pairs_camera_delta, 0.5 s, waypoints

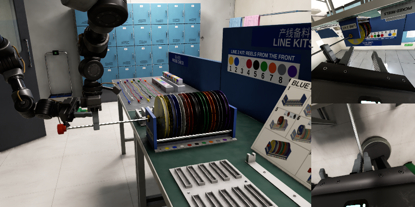R -216 82 882, 2 96 28, 25 26 -93, 6. L -275 25 1032, 100 0 -10, 7 -64 76, 54. Base. Camera 413, -3 -96 -28

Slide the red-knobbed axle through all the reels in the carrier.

R: position x=+53 y=-6 z=+12 rotation rx=+0.4 ry=+0.2 rz=-0.2 grip=-6 | L: position x=+0 y=+0 z=+0 rotation rx=-61.5 ry=+0.3 rz=+6.3 | base forward=+0 left=+0 turn_left=-0.1
